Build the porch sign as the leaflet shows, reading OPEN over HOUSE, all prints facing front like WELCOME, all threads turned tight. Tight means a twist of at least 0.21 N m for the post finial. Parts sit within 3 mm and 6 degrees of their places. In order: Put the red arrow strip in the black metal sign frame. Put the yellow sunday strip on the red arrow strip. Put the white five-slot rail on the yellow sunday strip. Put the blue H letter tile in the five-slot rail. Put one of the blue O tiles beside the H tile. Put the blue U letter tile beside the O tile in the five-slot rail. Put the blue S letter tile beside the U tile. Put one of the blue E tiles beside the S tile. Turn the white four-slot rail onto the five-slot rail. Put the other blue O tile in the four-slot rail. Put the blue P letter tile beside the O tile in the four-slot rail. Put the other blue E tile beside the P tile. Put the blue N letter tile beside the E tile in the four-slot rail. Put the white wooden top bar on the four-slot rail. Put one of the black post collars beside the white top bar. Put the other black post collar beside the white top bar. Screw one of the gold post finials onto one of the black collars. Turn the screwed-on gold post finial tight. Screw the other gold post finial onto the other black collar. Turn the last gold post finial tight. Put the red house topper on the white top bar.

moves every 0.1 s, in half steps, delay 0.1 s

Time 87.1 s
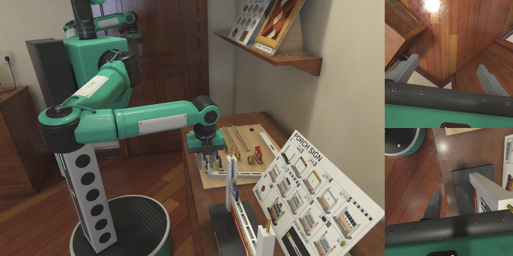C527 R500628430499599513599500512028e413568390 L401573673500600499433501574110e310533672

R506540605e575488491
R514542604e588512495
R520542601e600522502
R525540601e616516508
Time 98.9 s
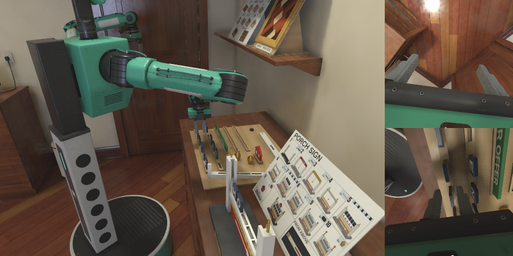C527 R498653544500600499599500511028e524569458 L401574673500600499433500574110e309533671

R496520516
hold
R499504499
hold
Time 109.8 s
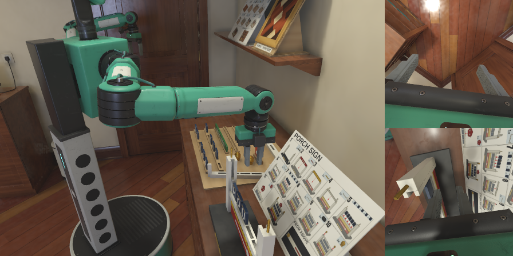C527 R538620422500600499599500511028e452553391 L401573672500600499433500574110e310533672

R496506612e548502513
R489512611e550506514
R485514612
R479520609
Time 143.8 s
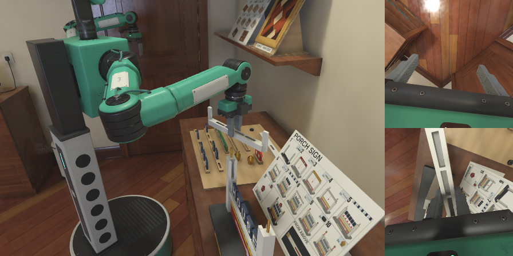C527 R526604441500600500584499555022e449562390 L401573672500600499433500574110e309533672

R479464394497538500500
R475472393499536499500e436464495 Le500500500
R472480390500532500500e436464497
R470486389500528500500
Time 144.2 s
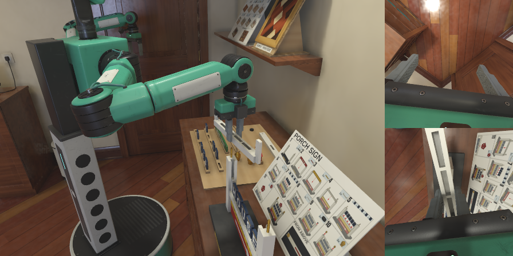C527 R522598419500600500595500530022e435556388 L401573672500600499433500574110e309533672

R467494392500524500500
R468504398499516499500e459500502
R469510410499508499500e459506502
R474512434e473506502
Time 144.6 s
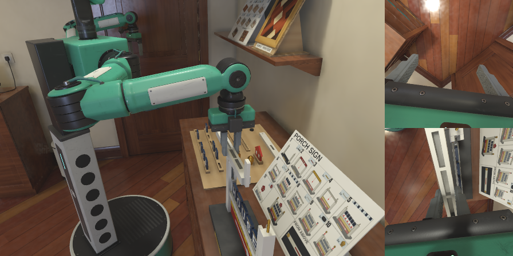C527 R516596396500600500599500513022e424553388 L401573672500600499433500574110e310533672

R482512455e484502502
R489508476499500501500e494504500
Re500502500
hold
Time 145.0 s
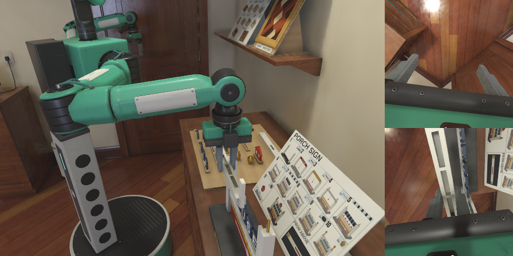C527 R512599386500600500599500512022e420554389 L401573672500600499433500574110e310533672

hold
hold
hold
R514500502
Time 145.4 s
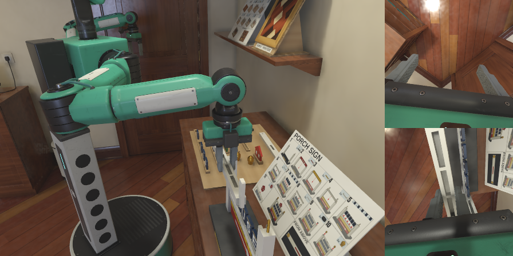C527 R512599386500600500599500512022e420554389 L401573672500600499433500574110e310533672

R533504503
R545510504
R545518504
R541528503499500499500
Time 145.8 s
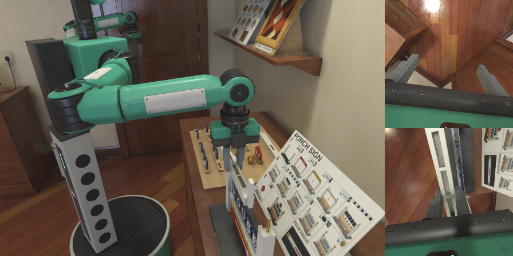C527 R518600386500600500599500512022e426554388 L401573672500600499433500574110e310533672

R533536503e534514499
R520540502e523516499
R508542500e508516500 Le500500500
R500534500
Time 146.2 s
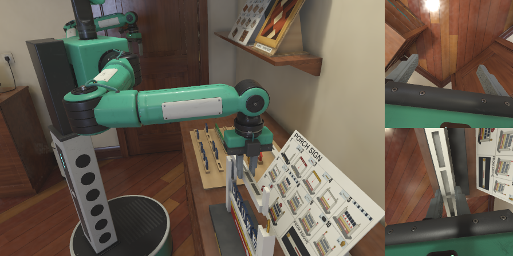C527 R525608387500600499599500512022e433556388 L401573672500600499433500574110e310533672

R497524500
R497520500
R497520500
R497526500
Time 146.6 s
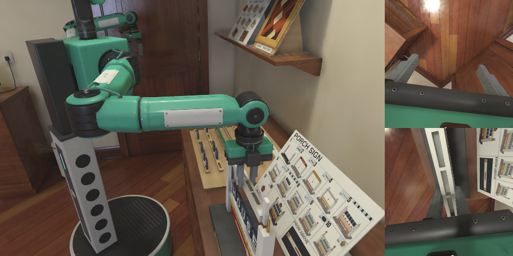C527 R526615387500600499599500512022e433557388 L401573672500600499433500574110e310533672

R497534500e500512500
R499548499e504522501
R499556499
R497548500
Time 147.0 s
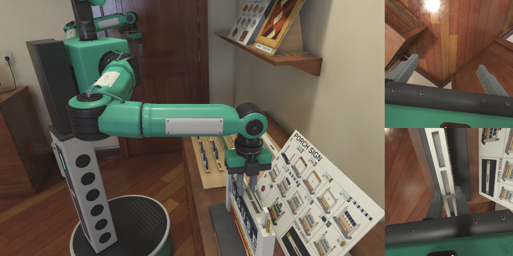C527 R526623387500600499599500512022e434560388 L401573672500600499433500574110e310533672

R497538500
R497522500
R497514500
R497506500
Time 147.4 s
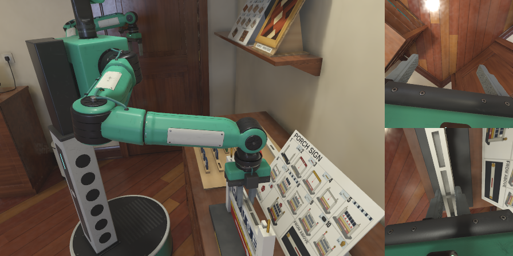C527 R526631387500600499599500512022e434562389 L401573672500600499433500574110e309532672

hold
hold
R499498499500500500514
hold
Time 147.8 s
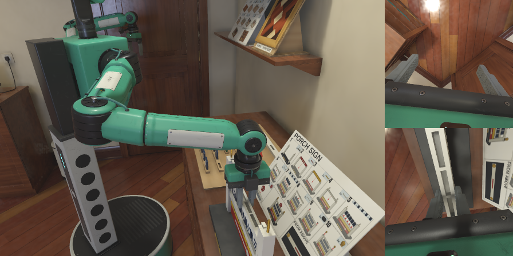C527 R526632387500600500599500512022e435562389 L401573672500600499433500574110e309532672

hold
hold
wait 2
R497480500e497502500
R497464500
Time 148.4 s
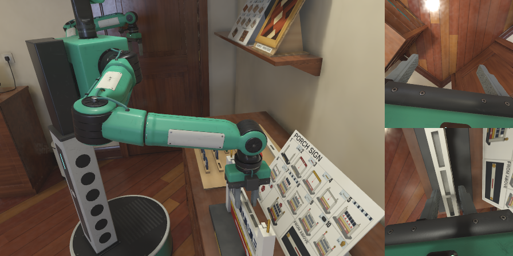C527 R526632387500600500599500512036e435562389 L401573672500600499433500574110e309532672

R502460510
R509462525
R522460549
R530456570500500500492e537494502
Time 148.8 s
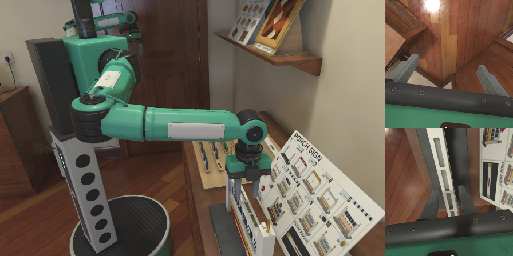C527 R527625390500600500599500512036e435560389 L401573672500600499433500574110e309532672

R535456588e544496503
R534458598e548494504
R530468605e554494507
R521480608e553498509
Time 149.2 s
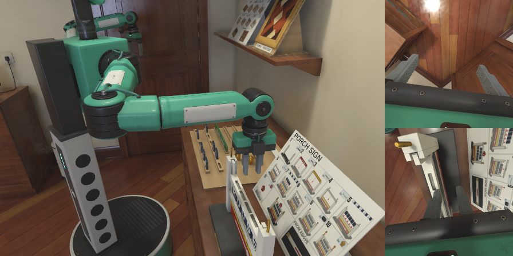C527 R534616407500600499599500511028e443558389 L401573672500600499433500574110e310533672

R510498612e547498509
R496512612e541502509
R482526609e534500508
R473536604e531500508
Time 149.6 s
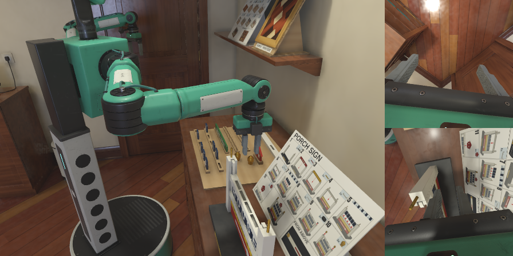C527 R537616431500600499599500511028e453558391 L401573672500600499433500574110e309533672

R464544599e528504508
R459546596e534502510
R454548595e540494513
R451550592e546496516
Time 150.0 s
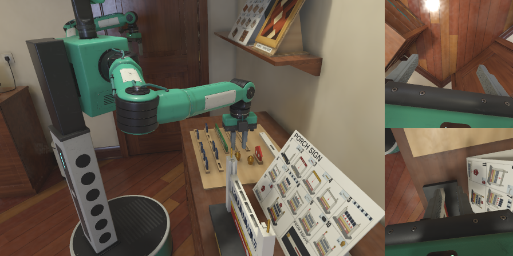C527 R531624452500600499599500511028e460558393 L401573672500600499433500574110e309532672

R451546592e550500520
R451548592e559500523
R451546592e570496531
R450546593e580502543
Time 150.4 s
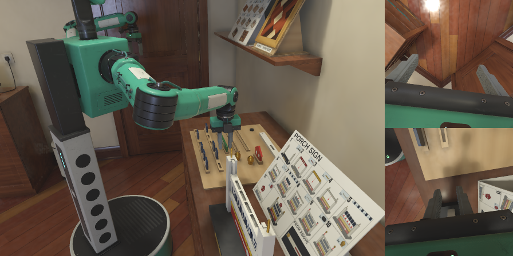C527 R521635472500600499599500512028e471558397 L401573672500600499433500574110e309533672

R452544595
R452542595
R452542595
R454540592
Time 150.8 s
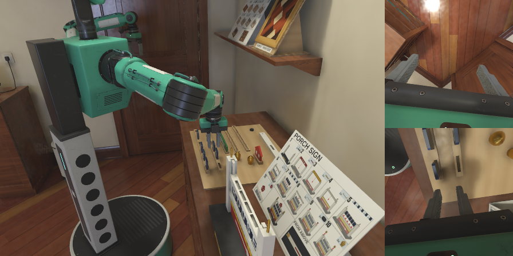C527 R511645492500600499599500512028e490558408 L401573672500600499433500574110e309533672

R462534580
R469528564
R480524539
R489522517
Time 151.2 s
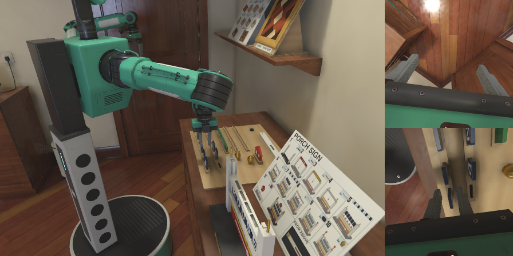C527 R503653509500600499599500512028e508560425 L401574673500600499433500574110e309533672

R497514503
hold
hold
hold
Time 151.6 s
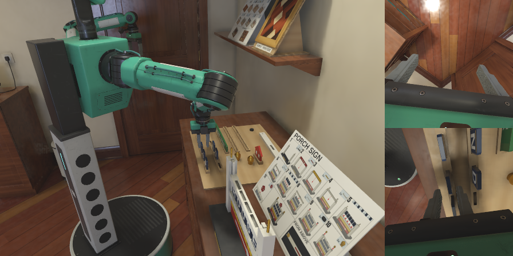C527 R502656512500600500599500512028e510561429 L401573672500600499433500574110e309533671

hold
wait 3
R501514499
R501532499e513504518
R499540499e516506524
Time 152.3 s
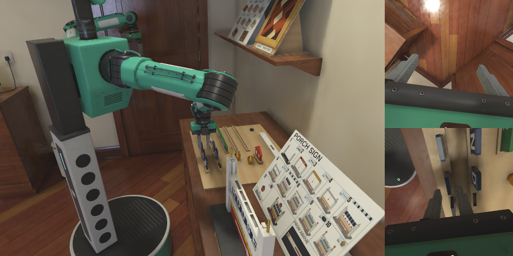C527 R502659512500600500599500512028e511561429 L401573672500600499433501574110e309533671

R499538499e513510521
R497530497e510508515
R499520499
R500508500501502499500
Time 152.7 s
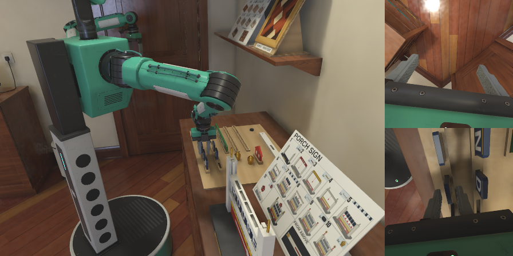C527 R502666511500600500599500512028e513563433 L401573673500600499433500574110e309533671

hold
R499498499500500500500
R499498499500500500472
hold
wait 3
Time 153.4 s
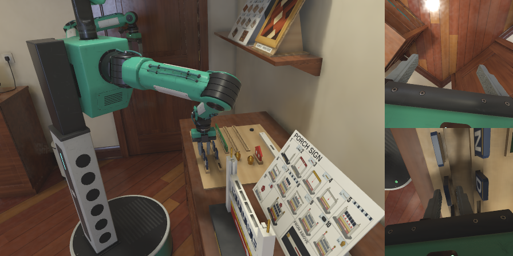C527 R502667512501600500599499511028e513563434 L401573673500600499433501574110e309533671

hold
hold
hold
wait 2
R499482499
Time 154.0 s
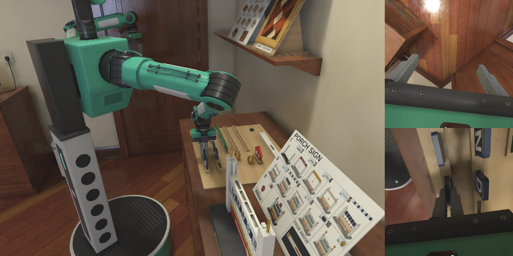C527 R502667512501600500599500511007e513563434 L401573673500600499433501574110e309533671

R500462497
R503444494
R507436484
R515428461
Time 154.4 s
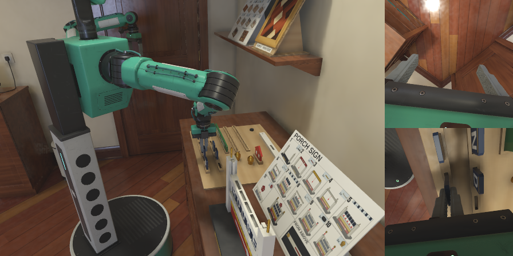C527 R502660511501600500599499511007e511561430 L401573673500600499433500574110e309533671

R521426440
R523432423
R523438415
R519442410
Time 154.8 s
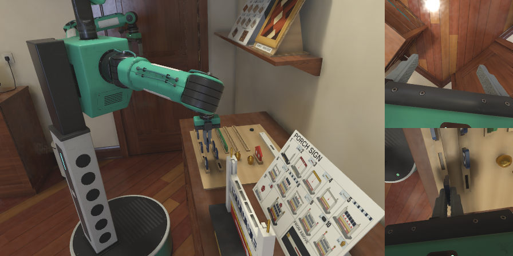C527 R507645500501600500599499511007e496558413 L401573672500600499433501574110e309533671

R513446408e392506433
R507448405e388512441
R506448404
R502450402
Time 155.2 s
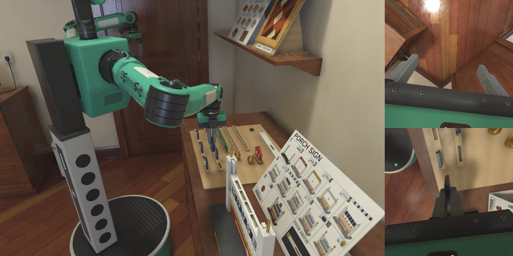C527 R510634481501600500599499511007e473559398 L401573672500600499433501574110e309533672

R496452402
R493452403e400502477
R493452403e402506481
R492454401e409500488
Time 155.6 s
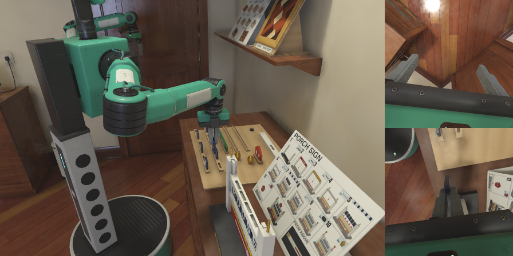C527 R510623460501600500599499511007e449559390 L401573672500600499433501574110e309533672

R490456400e414496492
R490458400e425498498
R493460400499498501500e435496499
R497464398e449496501
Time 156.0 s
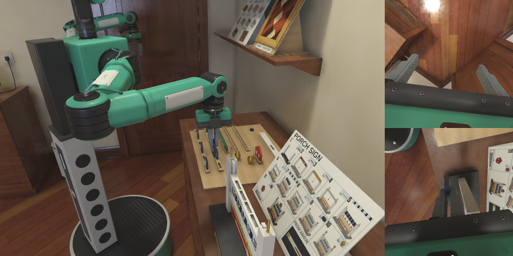C527 R508614439501600500599499511007e430559388 L401573672500600499433501574110e309532672

R504468399
R517482403499500499500
R533494410e506496500
R549510425e527504498
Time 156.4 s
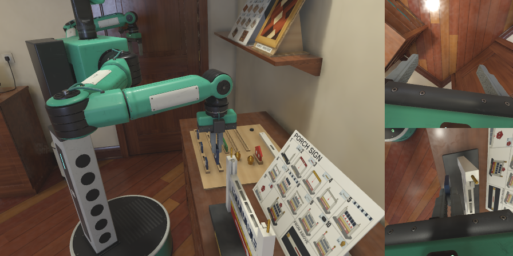C527 R510607418500600500599500512007e422557389 L401573672500600499433501574110e310533672

R558522445e544506497
R554530466e545506499
R543532480
R524530492
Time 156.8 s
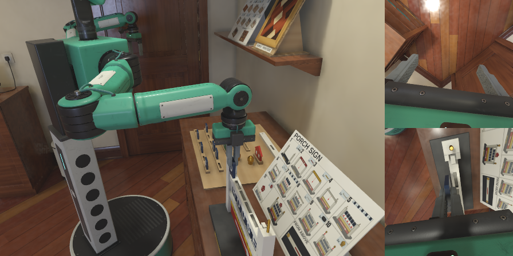C527 R521611406500600500599500512007e430558388 L401573672500600499433500574110e310533672

R507528498
R497516500
hold
hold
